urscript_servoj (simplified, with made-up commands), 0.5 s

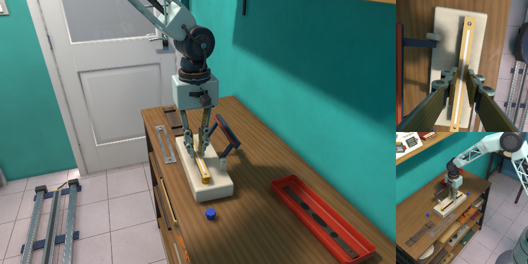R joints -10 31 104 0 44 -77, 755 130 100, 0 0 -100, -100 6 0, 21. Torso joints 25. Camera 540 -580 613, 25 82 -52, 95 -31 -2
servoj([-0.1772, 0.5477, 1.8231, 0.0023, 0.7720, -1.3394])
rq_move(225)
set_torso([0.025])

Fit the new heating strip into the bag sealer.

servoj([-0.1774, 0.5614, 1.8334, 0.0025, 0.7483, -1.3393])
rq_move(232)
